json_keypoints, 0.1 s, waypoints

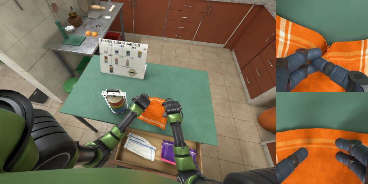R 470 -120 850, 0 0 -100, -100 0 0, 42, tips 0 -30 146, 12 28 147, -12 28 146. L 474 53 846, 0 0 -100, 100 0 0, 0, tips 0 -6 137, 12 -9 144, -12 -8 144. Base. Camera 100 14 1670, 52 11 -85, 21 -98 0
{"right": {"points": [470.0, -119.4, 969.7, 500.9, -119.9, 849.8, 439.4, -119.7, 849.7], "thumb": [0.0, -30.4, 145.5], "index": [11.5, 28.4, 146.6], "middle": [-11.5, 28.0, 146.3]}, "left": {"points": [474.3, 52.9, 965.5, 484.5, 52.9, 845.5, 464.5, 52.9, 845.5], "thumb": [0.0, -6.3, 137.4], "index": [11.5, -9.1, 144.0], "middle": [-11.5, -8.3, 143.9]}, "base": [0.0, 0.0, 0.000]}

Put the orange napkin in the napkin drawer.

{"right": {"points": [470.9, -119.7, 977.7, 501.8, -120.0, 857.5, 438.5, -119.7, 857.9], "thumb": [0.0, -31.4, 145.1], "index": [11.5, 28.6, 146.4], "middle": [-11.5, 29.1, 146.2]}, "left": {"points": [474.6, 52.9, 971.5, 484.5, 52.9, 851.5, 464.5, 52.9, 851.5], "thumb": [0.0, -24.5, 123.6], "index": [11.5, 11.8, 132.7], "middle": [-11.5, 13.2, 132.4]}, "base": [0.0, -0.1, 0.000]}
